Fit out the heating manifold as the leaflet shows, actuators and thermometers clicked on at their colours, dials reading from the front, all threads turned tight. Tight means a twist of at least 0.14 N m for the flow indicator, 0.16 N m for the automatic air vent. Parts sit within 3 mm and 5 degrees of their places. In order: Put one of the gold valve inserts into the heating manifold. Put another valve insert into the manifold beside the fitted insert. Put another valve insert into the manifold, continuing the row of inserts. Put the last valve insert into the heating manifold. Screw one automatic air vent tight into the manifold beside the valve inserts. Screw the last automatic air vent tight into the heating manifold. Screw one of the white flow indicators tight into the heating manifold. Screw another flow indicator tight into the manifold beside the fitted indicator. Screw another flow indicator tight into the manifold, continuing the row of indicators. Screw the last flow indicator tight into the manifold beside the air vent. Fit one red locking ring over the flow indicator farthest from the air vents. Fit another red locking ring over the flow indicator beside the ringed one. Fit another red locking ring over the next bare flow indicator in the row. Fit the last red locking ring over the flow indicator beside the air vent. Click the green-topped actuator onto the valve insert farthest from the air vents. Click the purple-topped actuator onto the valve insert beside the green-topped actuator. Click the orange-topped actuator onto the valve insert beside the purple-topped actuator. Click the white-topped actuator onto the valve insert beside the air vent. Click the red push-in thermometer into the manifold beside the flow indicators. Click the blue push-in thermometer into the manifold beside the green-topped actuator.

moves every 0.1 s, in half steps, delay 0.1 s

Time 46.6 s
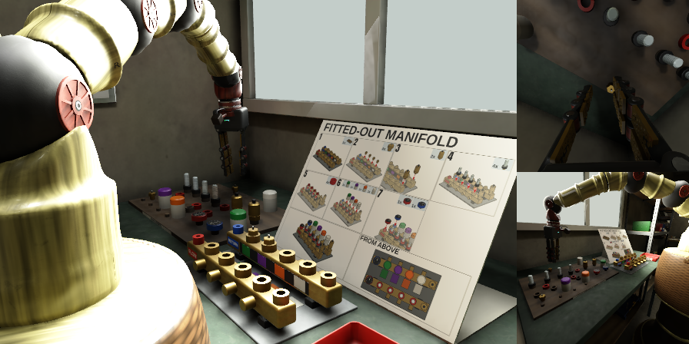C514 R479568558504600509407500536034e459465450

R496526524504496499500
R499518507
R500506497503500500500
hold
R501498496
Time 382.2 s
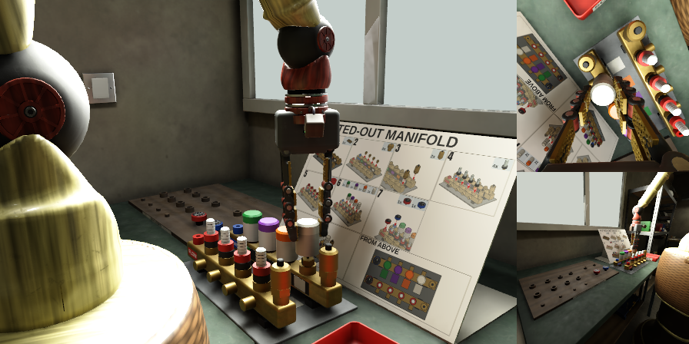C514 R515559408500600499400500495035e464408366

R500502497
R500508497
R500516497
R499520499
R499516499
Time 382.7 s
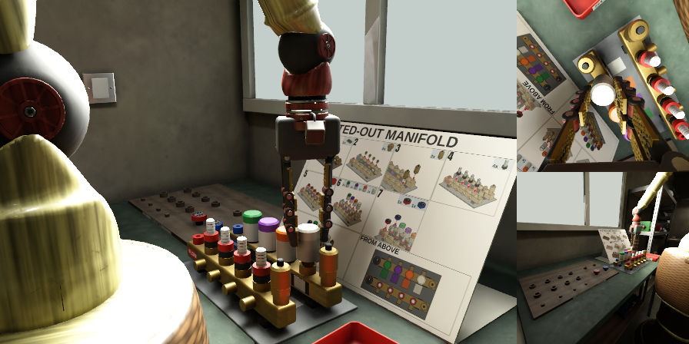C514 R516562408500600499400500495035e465409367

R499506499
R499500499
hold
hold
R499498496
R501498496
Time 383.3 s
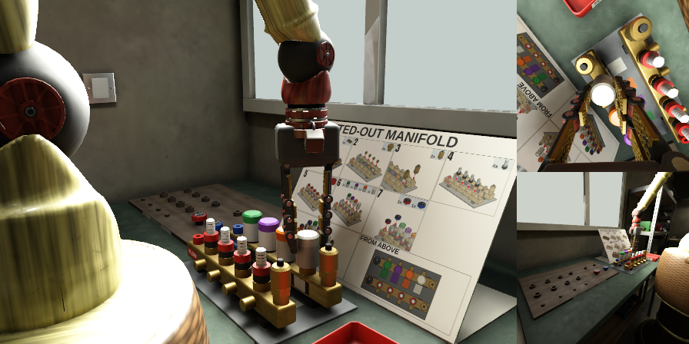C514 R515564408500600499400500495035e467410369

hold
R500498497
R499500499
hold
hold
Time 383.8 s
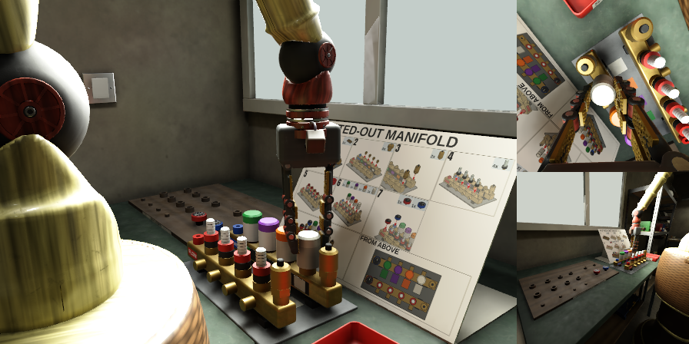C514 R516564408500600499400500495035e467410369

R497510497
R497520497
R497530497
R497540497
R496544499
